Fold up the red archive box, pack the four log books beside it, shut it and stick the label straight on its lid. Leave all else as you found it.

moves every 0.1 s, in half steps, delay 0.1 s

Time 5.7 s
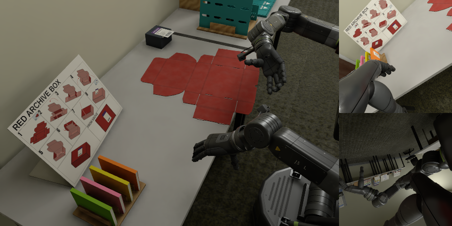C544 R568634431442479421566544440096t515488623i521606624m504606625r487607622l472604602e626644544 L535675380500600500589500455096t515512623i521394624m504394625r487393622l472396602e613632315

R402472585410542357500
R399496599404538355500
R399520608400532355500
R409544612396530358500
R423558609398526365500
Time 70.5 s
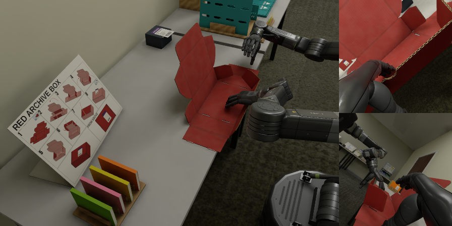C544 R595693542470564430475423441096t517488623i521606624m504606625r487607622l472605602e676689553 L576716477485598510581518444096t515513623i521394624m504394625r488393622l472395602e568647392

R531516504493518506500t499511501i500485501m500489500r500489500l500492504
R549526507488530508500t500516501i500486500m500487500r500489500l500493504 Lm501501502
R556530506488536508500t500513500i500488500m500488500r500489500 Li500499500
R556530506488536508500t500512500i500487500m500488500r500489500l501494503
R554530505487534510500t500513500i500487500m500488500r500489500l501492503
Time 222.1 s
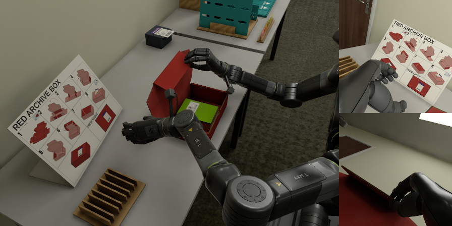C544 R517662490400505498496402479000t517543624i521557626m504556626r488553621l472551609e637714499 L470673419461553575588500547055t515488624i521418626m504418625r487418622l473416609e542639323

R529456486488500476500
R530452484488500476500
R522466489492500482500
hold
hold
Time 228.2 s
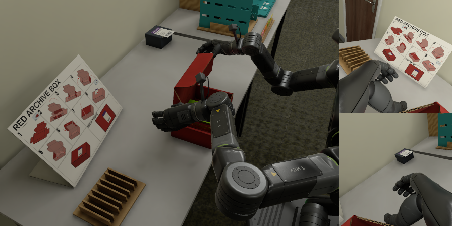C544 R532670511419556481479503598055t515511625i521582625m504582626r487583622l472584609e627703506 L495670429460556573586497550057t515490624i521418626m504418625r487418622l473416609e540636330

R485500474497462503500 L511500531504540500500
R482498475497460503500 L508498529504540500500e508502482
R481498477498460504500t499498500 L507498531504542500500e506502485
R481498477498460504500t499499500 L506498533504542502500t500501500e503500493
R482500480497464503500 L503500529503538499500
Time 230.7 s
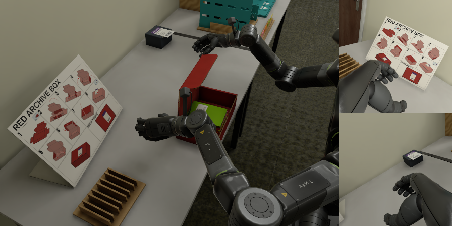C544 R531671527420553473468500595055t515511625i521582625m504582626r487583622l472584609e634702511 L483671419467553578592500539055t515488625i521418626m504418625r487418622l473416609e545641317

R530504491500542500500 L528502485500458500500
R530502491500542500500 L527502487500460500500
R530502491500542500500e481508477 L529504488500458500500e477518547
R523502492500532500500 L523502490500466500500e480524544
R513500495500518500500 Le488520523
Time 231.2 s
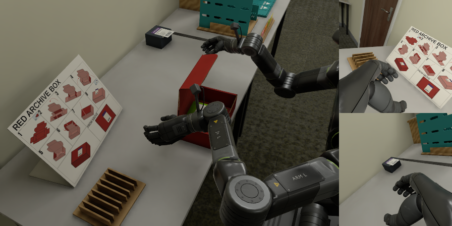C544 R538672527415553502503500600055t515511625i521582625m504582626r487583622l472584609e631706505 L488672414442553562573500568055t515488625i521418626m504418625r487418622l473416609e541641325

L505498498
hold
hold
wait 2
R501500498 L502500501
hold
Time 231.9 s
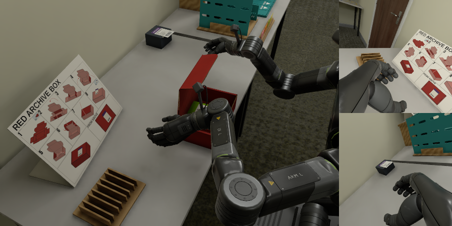C544 R539672526416553509511500599055t515511625i521582625m504582626r487583622l472584609e630706504 L489672413437553557567500574055t515488625i521418626m504418625r487418622l473416609e539643328

R501500498 L502500501
hold
hold
R506498490 L512498503
R512500481 L524498504e498512506
R515500474 L531498504e497518507
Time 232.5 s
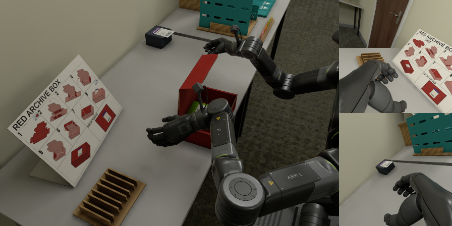C544 R539673526416553509511500599055t515511625i521582625m504582626r487583622l472584609e630706504 L489673414437553557567500574055t515488625i521418626m504418625r487418622l473416609e539644328

R515500474 L531498504e497518507
R513498473 L530500506
R513500473 L529500508
R515500474 L529500508
R517500475 L530498506
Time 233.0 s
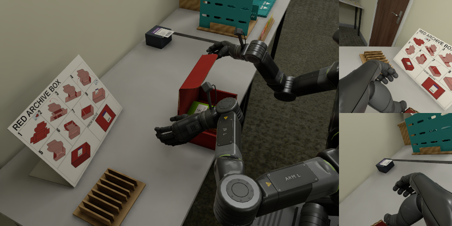C544 R542673519416553509511500599055t515512625i521582625m504582626r487583622l472584609e630708502 L496673415437553557567500574055t515488625i521418626m504418625r487418622l473416609e539647330

R515500474 L532500507t501501500
R514500471 L529500508
R512500470 L530500512t501502500
R510500470t499497499 L527500513t500503500
R508500471 L527500518
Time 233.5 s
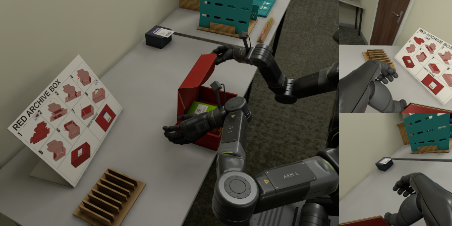C544 R546673513416553509511500599053t515514625i521582625m504582626r487583622l472584609e630710499 L503673416437553557567500574053t515486625i521418626m504418625r487418622l473416609e538647332

R504500469t499496500e492500494 L527500520t500504500
R502500468t499495500 L526500521
R501500472 L522500520t500505500e493494532
R499498480t500496500 L514500514
L506498507
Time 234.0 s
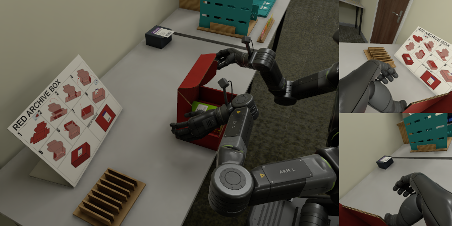C544 R547674505416553509511500599055t514512624i521582625m504582626r487583622l472584609e628711497 L509674420438553558567499574055t515488625i521418626m504418625r487418622l473416609e536647338

hold
hold
R497492492500490500500t501498500 L504490510499508502500
R492486488500480500500 L506486518499520502500
R491482485500472500500 L504482521500528500500
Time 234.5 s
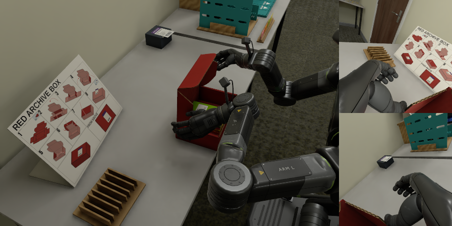C544 R546674504416553507509500600056t514511624i521582625m504582626r487583622l472584609e628711497 L510674422438553558569500573056t515489625i521418626m504418625r487418622l473416609e536647339

R490484487500468500500 L503484519500530500500t501502499
R487490488500464500500 L501488518500534500500
R488496493500462500500t502497500 L498494514500538500500e518520447
R488498493500460500500 L497498514500540500500t502503500
R488498493500460500500e524494525 L496498516500540500500
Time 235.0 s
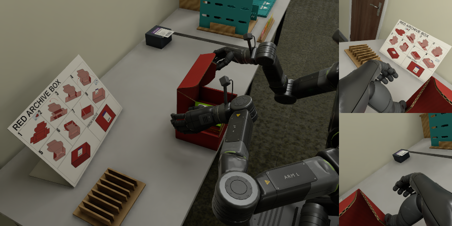C544 R543671500418554481478500598055t515512624i521582625m504582626r487583622l472584609e632710501 L510671427459553574587500549055t514488624i521418626m504418625r487418622l473416609e540649327

R486498492499460502500e522494526 L497498518502540501500
R486498492500462504500 L499498519502540501500t502503501
R486498488501462509500t501497501 L501496520506540507500
R486496486501466513500t501497501 L503496519509536510500t502504501
R493498491500478511500 L504496512508524508500
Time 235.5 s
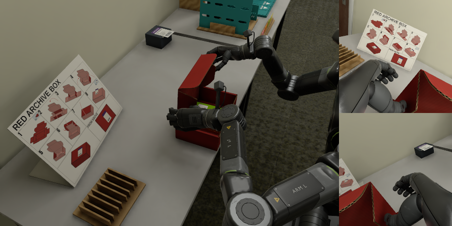C544 R539671497426552458450499587055t515512624i521582625m504582626r487583622l472584609e636709505 L510671432482552583598501521055t515488624i521418626m504418625r487418622l473416609e543650319

hold
hold
R502498501
R500498500500500500500
Lt501501500
Rt501499499
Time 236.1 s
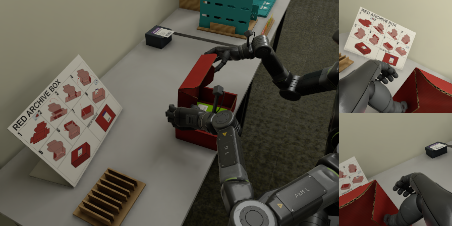C544 R538671496428549451442496581056t515510625i521582625m504582626r487583622l472584609e638710506 L510671433489549587599504510057t515490625i521418626m504418625r487418622l473416609e545651316

R503498499
Rt501500499 Lt501501500e499526502
Rt501500500 Le500544504
L502500501t501500500e501554507
Le501552507
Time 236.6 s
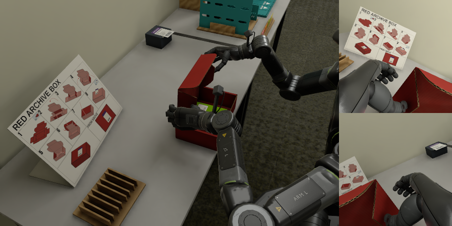C544 R538671496428549451442496581056t515511624i521582625m504582626r487583622l472584609e638710506 L510671433489549587599504510056t516489624i521418626m504418625r487418622l473416609e545655316

Le503554510
Le504554510
Le505556513
L504498502e507558516
Le508560518
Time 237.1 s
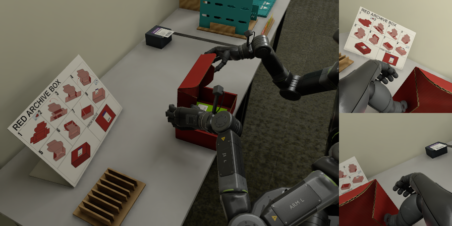C544 R538671496428549451442496581055t516512624i521582625m504582626r487583622l472584609e638709506 L510671433489549587599504510056t516489624i521418626m504418625r487418622l473416609e546668318

R501498498500498500500t500502501i500498500m500497500r500498500l500497500 L503498503t500498500i500502500m500502500r500502500l500503500e509558521
R494498493500490500500t500505500i500495500m500495500r500495500l500494500 L502498512502510501500t500495500i500504500m500505500r500505500l500506500e505536513
R487498488500478500500m500495500l500494500 L501498520501522503500i500505500m500505500r500505500l500506500e502512505
R483498484500470500500t500504500i500495500m500495500r500495500l500494500 L500498526499530502500t500496500i500505500m500505500r500505500l500506500e498494499
R481498483501468503500t500504500i500495500m500495500r500495500l500494500 L500498526500532500500t500496500i500506500m500505500r500505500l500506500e496486500
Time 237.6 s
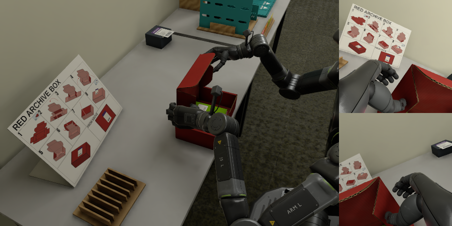C544 R537671494433549444434496575046t515516624i521578625m504577626r487578622l472578609e638709507 L511671436497549587600504501046t515484624i521422626m504423625r487423622l473422609e547678321

R482498482501468503500i500495500m500495500r500495500l500494500 L502498527500532500500t500496500i500506500m500505500r500506500l500505500e493484501
R482498480499466502500t500504500i500499500m500495500r500495500l500494500 L504498528502534501500t500496500i500502500m500505500r500506500l500505500
R483496478500466500500t501505500m500500501r500495500l500495500 L504496528502534501500t500495500m500501500r500506500l500505500
R482498480500466500500t501505500i500501500m500501500r500495500l500495500 L503496525502532501500t501495500m500499500r500501500l500505500
R485496483500470500500t501505500r500495500l500495500 L501496520500530500500t502494499i500507499m500502499r500502499l500502500
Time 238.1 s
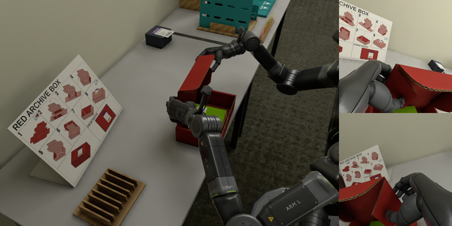C544 R533671490451549428416496554039t514520624i521577626m504573626r487570622l472569609e635704510 L511671442522548585596504473037t514479624i521426626m504429625r487431622l473431609e546674322

R486496488499474502500t501505500r500495500l500495500 L498496516500526500500r500502499
R487498490499478502500t501505500r500495500l500495500 L497496514500522500500t502495499i500506499m500504499r500501500
R488498493500480500500t501505500r500495500l500495500 L497498512502518501500t501495499i500504499m500503500
R490498494500482500500t500505500r500495500l500495500 L495498511502518501500t501494499m500503500r500501500
R489498495500482500500t500506500r500495500l500495500 L494496510500518500500t501494499i500504500
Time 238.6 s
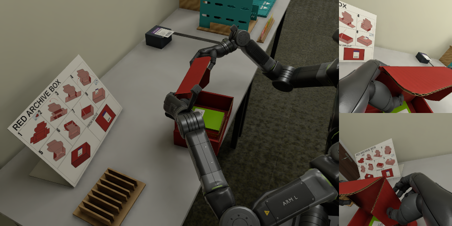C544 R530671488467549419407496536034t515526625i521578626m504573625r487562622l472560609e629700510 L511671446538548579589505454025t515473623i521434625m504433625r487432622l473432609e543672326

R490498498500482500500t501506500r500495500l500495500 L492496508500518500500t501494499i500504500m500502500e491498522
R493496501498484499500t501506500r500494500l500495500 L494496504500516500500t501493499i500504500m500503500r500501500
R497496503t501506500r500494500 L496498500t501492499i499505499m500504500
R498498506499496502500t501506500r501495500 L494498498r500501500
R500500506t501507499 L495498496t500494499i500506499m500503500
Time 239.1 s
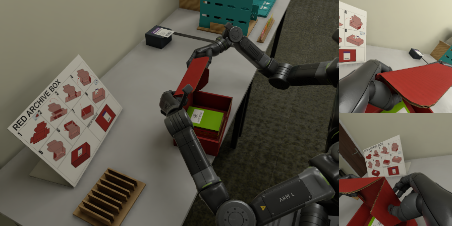C544 R528671488477548415403496524027t514533625i521577626m504573625r487553622l472553609e625696510 L509671447547548574583504444013t516466623i521438625m504437625r487434621l473432609e542672330

R501500507t500507499 L496500494i500506499m500503500r500501500
R503500503t500506500 Lt499494498m500503499
L500500496t499493498i500506498m500503499r500501500
Rt501503499i500497500m500499500r499508500l499506501
Rt502510496i499492499m500496499r500517500l500517500 Lt499492498i500507498r500501500
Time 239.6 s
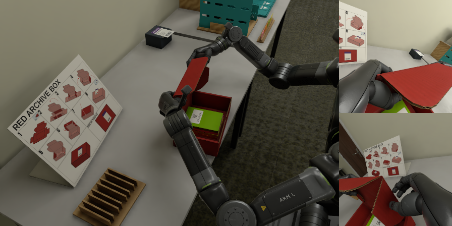C544 R528671489477548415403495524019t514541625i521577626m504573625r488551622l472553609e625696510 L509671446547548574583504444010t516465623i521440625m504441624r487435621l473432609e542673330

Rt502512495i499491499m500495499l500515500 Lt500489497i499508498m500502500r500502500
Rt501508497i500494499r500508500 Lt500486495i499510497m500503499
Rt501504499l500502500 Lt500484494i499511496r500502499l500501500
Rt501502499i500496499 Lt500481492i500512495m500504498r500503499
Rt501502499m500499500 Lt500480492i500513495
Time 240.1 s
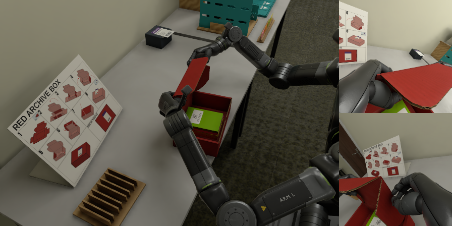C544 R528671489477548415403495524002t516552620i521570625m504568624r487567622l472569609e625696510 L509671446547548574583504444008t516464623i521440625m504442624r487438621l473433609e542673330

R505498504500502500500t500497501i500499500m500501501r500502500l500502500 Lt500478491i499514495m500505498
R509498515501504498500t499478505i500507501m500509501r500509500l501506501 Ll500501500
R511498522501514498500t499463506i500514501m500516501r500515500l500516500 Li499515495
R511496522502526496500t500461503i500515500m500515500r500515500l500516499
R508496516502534496500t501468499m500509500r500510500 Li499516494m501506498l500501500
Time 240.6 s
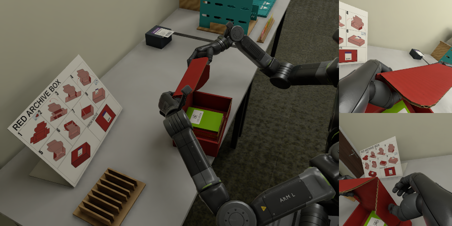C544 R529671493470548418406497533046t515521625i521582626m504582625r487582622l473584610e628697512 L508671446547548574583504445007t516464623i522441625m504443624r487440620l473434609e542673330

R508494512502538496500t501477497
R509498510502540496500t501485497l500501500
R509496510502540496500
R509498510502538494500t500498499
R507496509502538494500t500501500
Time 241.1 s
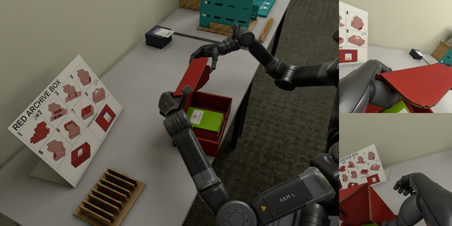C544 R530671496447551433421499562073t515498622i521586625m504585625r487586622l473588609e633700512 L508671446547548574583504445007t516464623i521441625m504443624r487440620l473435609e542673330

R507498505502534496500t500504501 L503498499500502500500
R505496493501526498500t500505501
R503498482501514498500t500506501 Lt499478490r500501500l500501500
R502496473t500505500
R498498469500498500500t501505500
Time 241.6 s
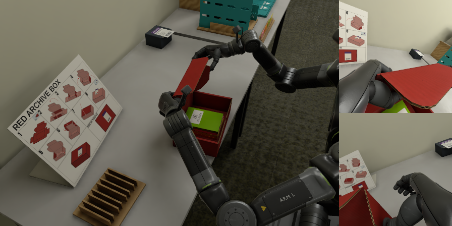C544 R530671496436553444434500575065t515505623i521586625m504585625r487586622l473588609e633702510 L508671446547548574583504444007t516464623i521441625m504443624r487441620l473435609e542673330

R495498465499492502500
R490498466498488504500t501503501
R487498469498484506500
R483498473498478506500
R477498477498468504500t501499500
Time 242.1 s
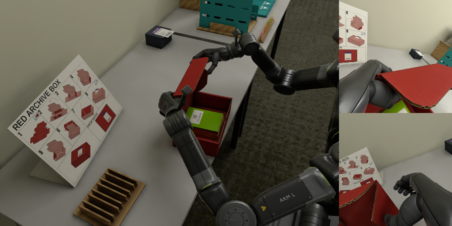C544 R527671487442550436426499567059t515512624i521586625m504585625r487586622l473588609e630703508 L509671446547548574583504444007t516464623i521441625m504443624r487441620l473436609e542673330

R473498480497464501500t501498500
R471498482497462501500t501497500
R480498485499470502500
R490496492t502498501
Rt502498501
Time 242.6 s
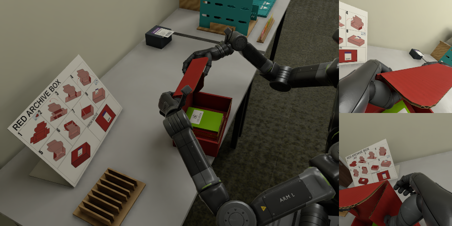C544 R523671483459549423411499546061t515509624i521586625m504585625r487586622l473588609e625698509 L508671446547548574583504444007t516464623i521441625m504443624r487441620l473436609e542673330

Lt498478491r500501500
hold
R500500496500498500500t501503500i500496500m500497500r500497500l500496500
R496500490498486499500t501504500i500494500m500495500r500495500l500494500
R490498483498476499500t500505500i500494500m500495500l500495500
R487498484498476499500t501500500i500495500m500495500r500495500l500495500
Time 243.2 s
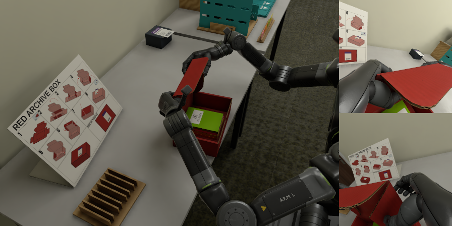C544 R522671482462549421410499543058t515510624i521582625m504583625r487583622l473584609e624698508 L509671446547548574583504444007t516464623i521441625m504443624r487442620l473436609e542673330

R490498487498482499500t501499500i500495500m500495500r500495500l500495500
R491498490500486500500i500495500m500495500r500495500l500495500
R492498492500486500500i500495500m500495500r500494500l500495500
R492498494499486502500t501500500i500495500m500495500r500494500l500495500
R493498497497486501500i500496500m500495500r500494500l500495500
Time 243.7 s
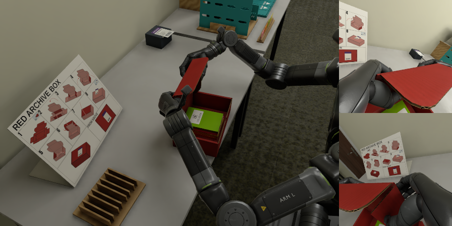C544 R520671480476548416404500527050t514509624i521574625m504575625r487575622l473576609e619694507 L509671446547548574583504444007t516464623i521441625m504443624r487442620l473436609e542673330

R494498500497486501500i500496500m500495500r500494500l500495500
R494496500500488500500i500496500m500495500r500494500l500495500
R497498503500492500500i500496500m500495500r500494500l500495500
R498498504500496500500i500496500m500495500r500494500l500495500
R500498504i500496500m500494500r500494499l500495500
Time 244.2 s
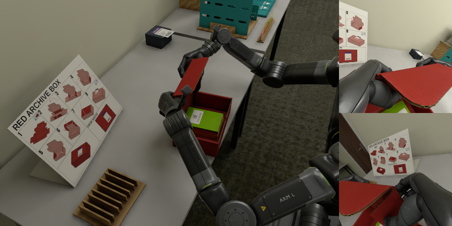C544 R519671479486547413401500516045t514506624i521567625m504567626r487565622l473568609e615690506 L508671446547548574583504444007t516464623i521441625m504443624r487442620l473436609e542673330

R503496503i500496500m500494500r500494499l500495500
R509498504i500496500m500494500r500494500l500495500
R513500505i500496500m500494500l500495500
Ri500495500m500494500r500495500l500495500
Ri500495500m500494499r500495500l500495500
